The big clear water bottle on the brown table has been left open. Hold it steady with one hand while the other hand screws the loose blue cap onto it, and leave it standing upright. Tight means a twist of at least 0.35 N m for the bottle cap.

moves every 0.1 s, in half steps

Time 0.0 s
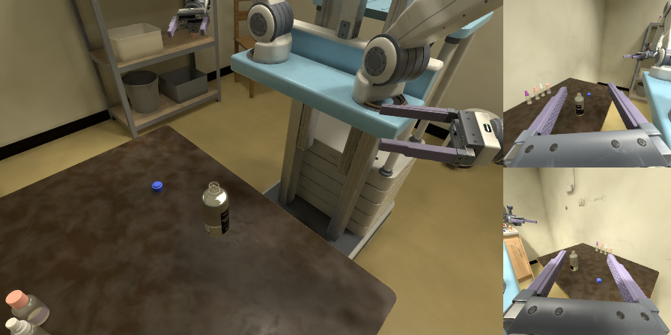C542 R453563457501507400400508499080e474491503 L551561346405507531530488595080e598492358

R500500500500500500472
R498508490505498513500 L494506501500500498500
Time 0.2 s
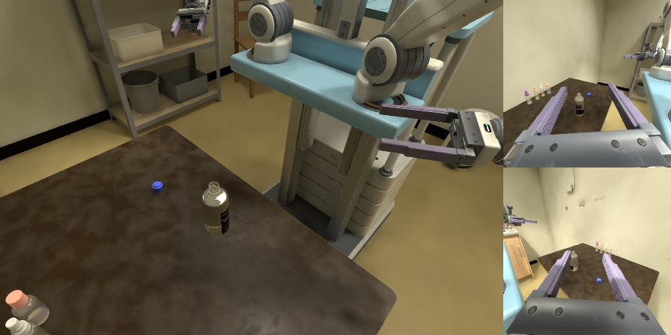C542 R453563457501507400400508499052e474491503 L551561346405507531530488595080e598492358

R493522477513496532500 L484516501497500495500
R487542456524492558500 L468530504494500491500
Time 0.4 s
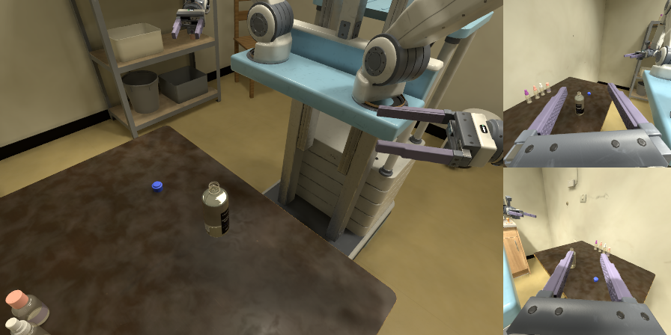C542 R453565455502511401400498498052e474491502 L549563346405509531530489595080e597492358

R481560438535486583500 L454544505494500489500
R479574427543476599500 L442558508493498485500
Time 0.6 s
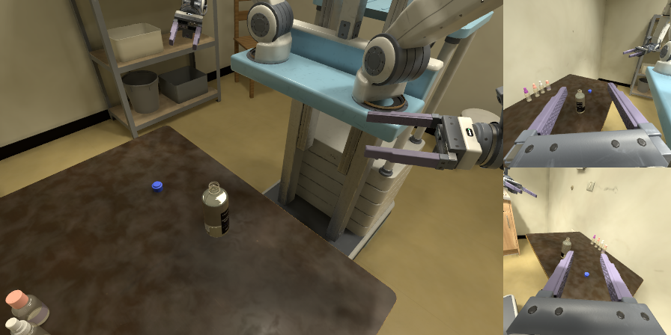C542 R451570449502522402404474493052e473489498 L545567346406512531530489595080e595492357

R476580421546468607500 L432568508491498484500
R476582421549460608500 L429572510490498482500
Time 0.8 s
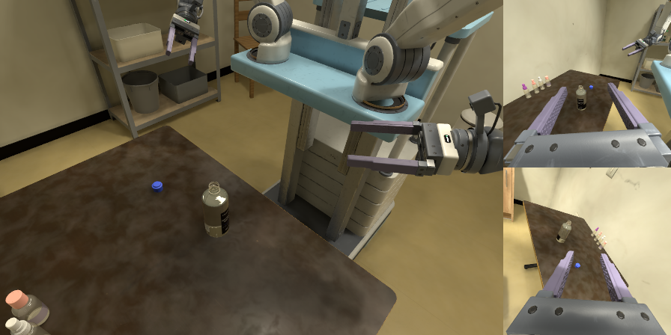C542 R449577443502535406418448478052e473487492 L539572347406518530529491595080e593493355

R474580422548452606500 L424576509490500480500
R476580421547444603500 L426576509490500480500
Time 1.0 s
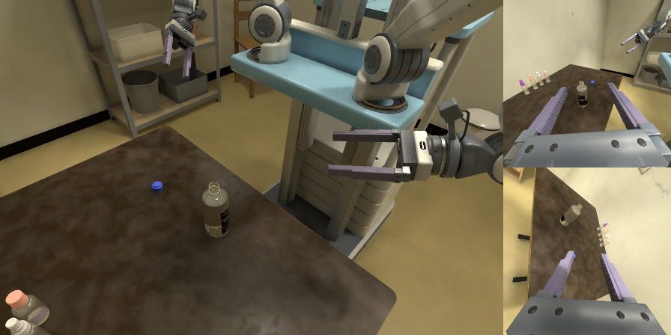C542 R447584436502549413441430460052e473486485 L533579348407524530528492596080e589494353

R474580424546438597500 L426574509488500480500
R476580423547432592500 L426574509488498480500
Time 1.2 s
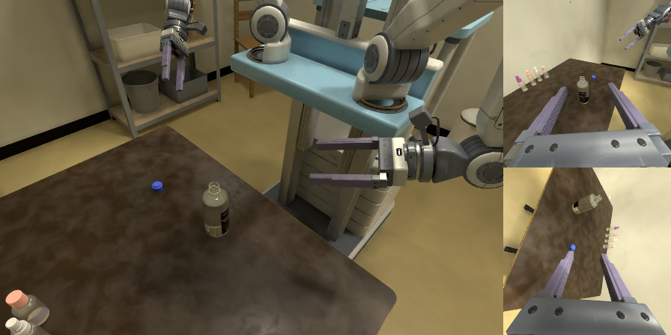C542 R445591429502560420471424442052e472485478 L527585348409530529528493596080e584495351

R474578424549426588500 L426574509490498480500
R474576424547418582500 L427574511490500480500
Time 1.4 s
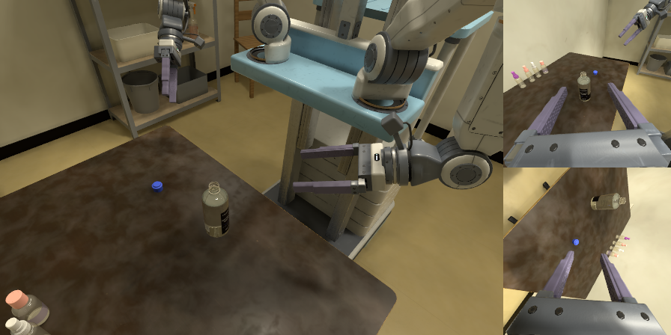C542 R443598423502572430504430429052e471485471 L520591349411536527527495596080e579497349

R475576426548412576500 L429576510490500480500
R475576426547406568500 L429576510490500480500
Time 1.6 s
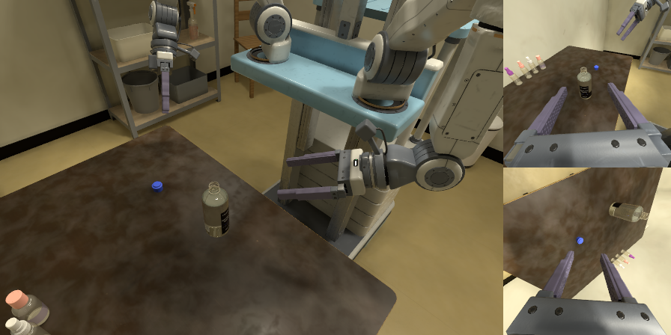C542 R441604417502581441537445425052e470486463 L514598350413542526527496596080e573499348

R475576426547404562500 L429576510490500480500
R475574428546400554500 L431576510490500480500
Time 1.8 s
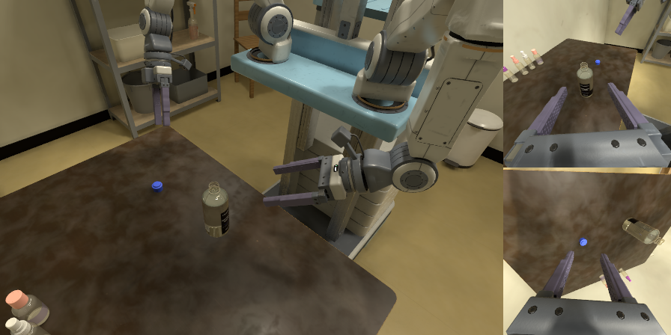C542 R439611411502589454566464434052e469488455 L508604351416548525527497596080e566501346

R475570428545398548500 L433576510488500480500
R475566429543400540500 L439572510491500484500
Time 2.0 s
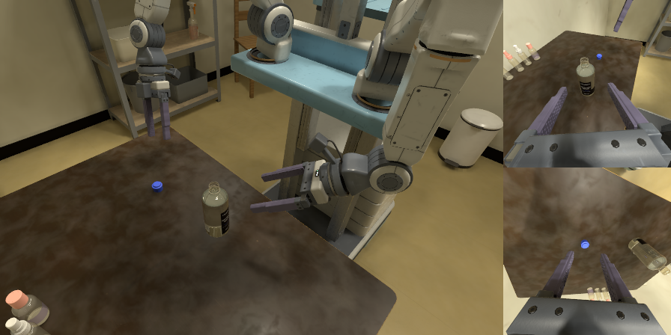C542 R437617405502594467587481454052e467492446 L502611352419553524527498596080e559504346

R476564433541402530500 L445564509493500487500
R479562437540404525500 L453556510494498491500
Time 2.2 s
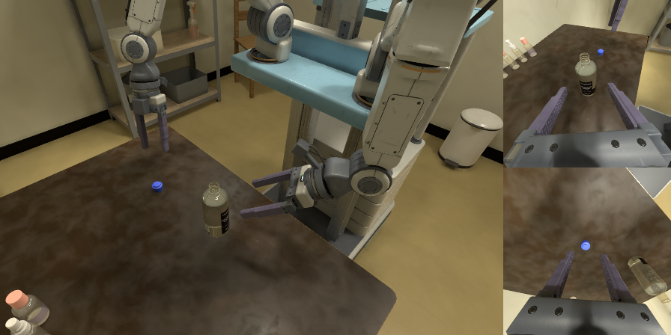C542 R435622399502598478597493479052e466497438 L498616352421556523527499596080e553507345

R483568446540404518500 L461548508
R489570455537410513500 L471538508497500496500
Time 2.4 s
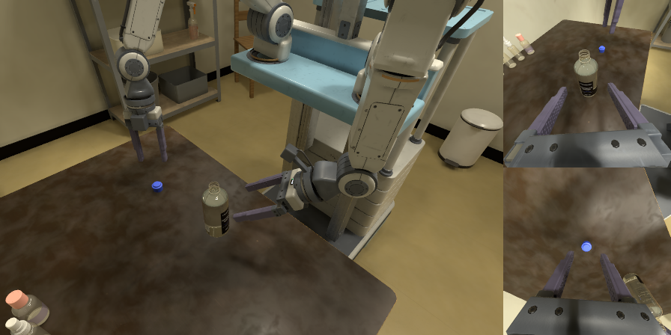C542 R434628394501600490600499506052e465503430 L494620353421558522527500596080e548509345

R495566466528436507500 L482524504500500498500
R501554477515466503500
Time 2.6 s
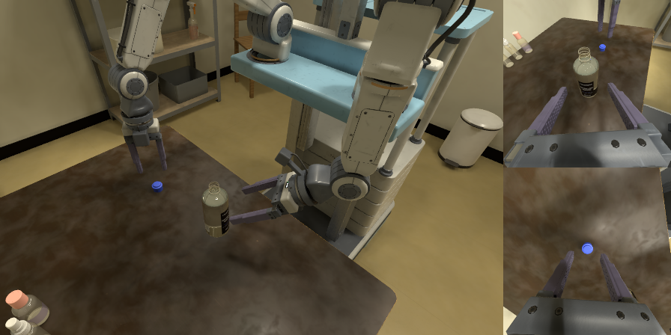C542 R433633391501600499597500524052e464509424 L493622353422558522527500596080e546512345

R504534489
R503516495500496502500
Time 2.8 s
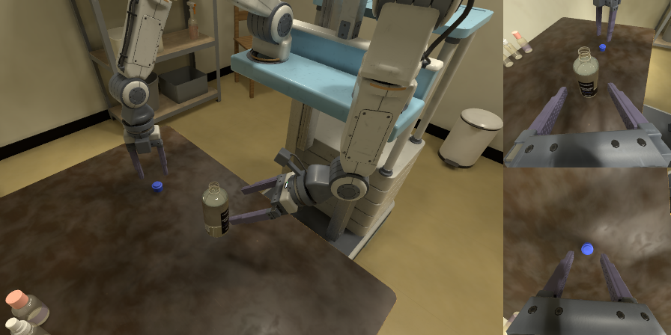C542 R434636390500600500596500527052e463513421 L493622353422558522527500596080e545512345

hold
R500500500
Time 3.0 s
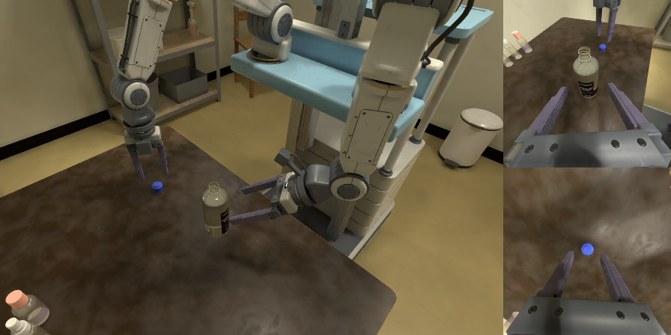C542 R434637390500600500596500528052e463513421 L493622353422558522527500596080e545512345

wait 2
R500508500 L493506504
R500520500 L477518507
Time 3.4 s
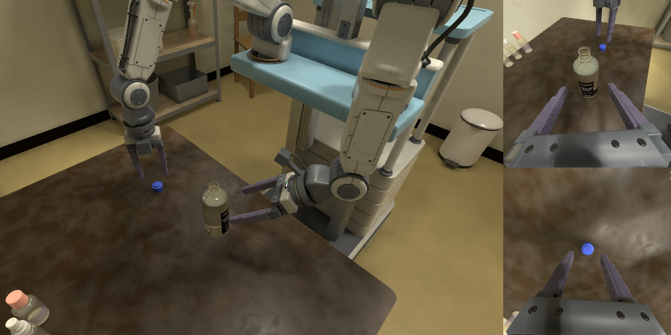C542 R434637390500600500596500528052e463513421 L493623353422558522527500596080e545512345

R500536500 L458532513
R500544500 L442544516
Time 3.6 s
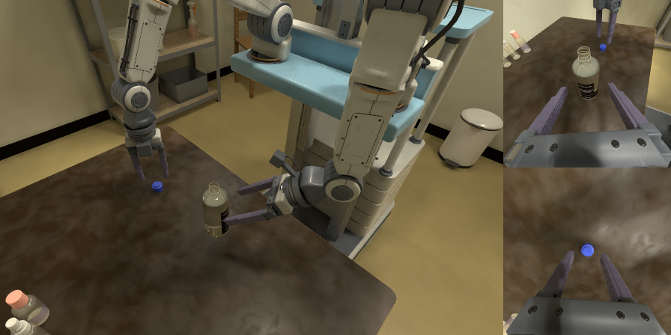C542 R434639390500600500596500528052e463515420 L490625354422558522527500596080e542514345

R502548500 L437548519
R502546500 L438546519
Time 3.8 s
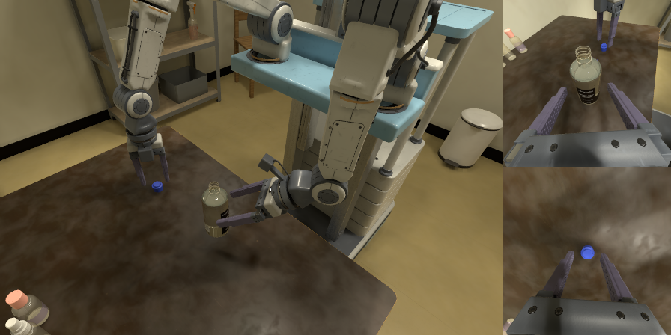C542 R434643390500600500596500528052e461518419 L484629356422558522527500596080e537518346

R500538500 L450538514
R500528500 L462528512
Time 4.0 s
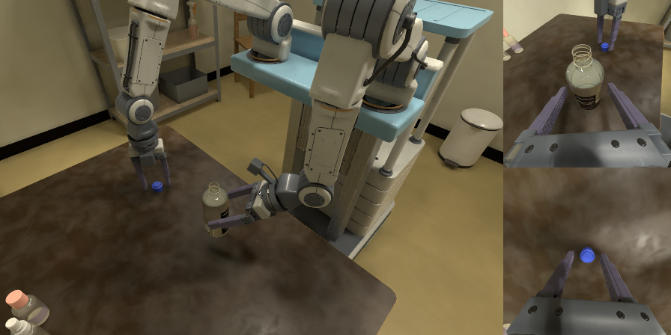C542 R434647390500600500596500528052e461521418 L480633357422558522527500596080e532522347

R500516500 L475518507
hold
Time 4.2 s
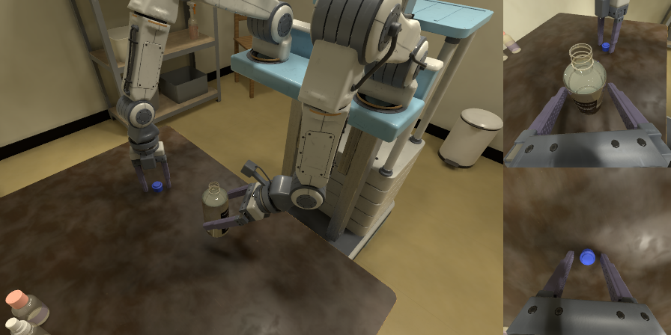C542 R434649390500600500596500528052e460522417 L477634358422558522527500596080e530524347

R500504500
R500500500500500500460 L500500500500500500460
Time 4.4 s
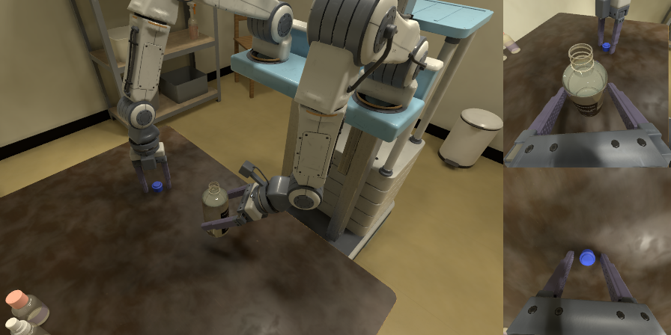C542 R434649390500600500596500528052e460522417 L476635358422558522527500596080e529524348

R500500500500500500460 L500500500500500500460
R500500500500500500460 L500500500500500500460
